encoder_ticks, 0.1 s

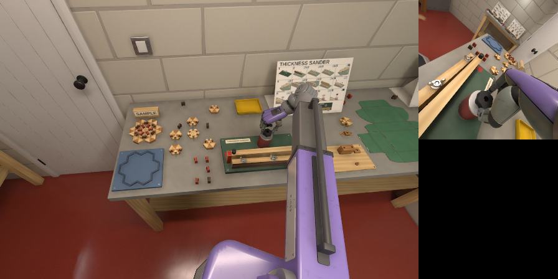R joints -3 88 193 35 -101 -108, 663 132 127, 0 -1 -100, -41 91 0, 17, tips 15 21 122, 15 70 123, 6 35 85, -8 31 77, -18 32 69. Torso joints 696. Base. Camera 27 196 828, 57 20 -80, 33 -94 0
2012,3046,193,2442,904,816,17,15,21,122,15,70,123,6,35,85,-8,31,77,-18,32,69,696,0,0,2048

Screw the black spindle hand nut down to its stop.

2017,3046,181,2453,944,873,1,18,48,113,19,45,115,6,33,81,-8,30,73,-16,31,65,696,0,0,2048
